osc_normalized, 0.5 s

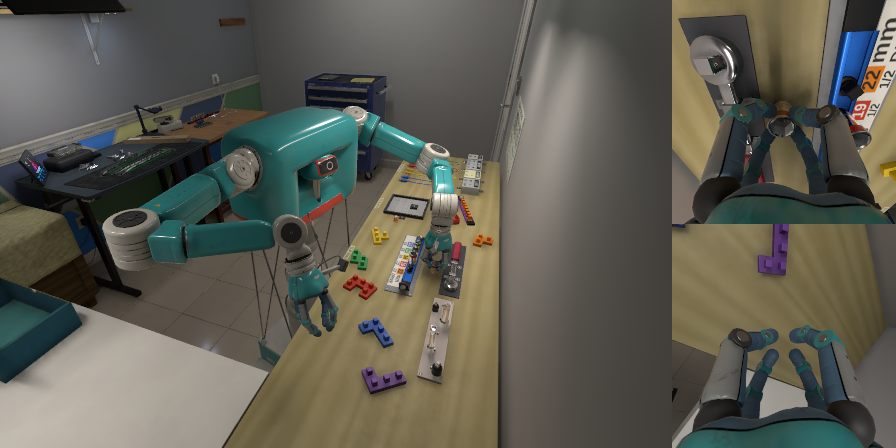R 424 -404 167, 45 -13 -88, 20 -95 24, 22, tips 0 -18 123, 17 0 123, 0 17 123, -18 0 123. L 477 104 37, 0 0 -100, -54 -84 0, 24, tips 0 17 122, 20 0 123, 0 -21 123, -18 0 122. Base. Camera 775 -812 745, -51 68 -52, 80 59 -2

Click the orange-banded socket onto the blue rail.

[0.000, 0.000, 0.000, 0.000, 0.000, 0.000, 0.65, 0.000, 0.000, 0.000, 0.000, 0.000, 0.000, 0.000, 0.000, 0.000, 0.000, 0.000, 0.000, -0.201, -0.107, 0.333, -0.023, -0.052, 0.037, 0.86, 0.000, -0.024, -0.017, -0.033, 0.000, -0.034, 0.000, 0.039, -0.033, 0.026, 0.000, -0.026, 0.000, 0.000, 0.000]
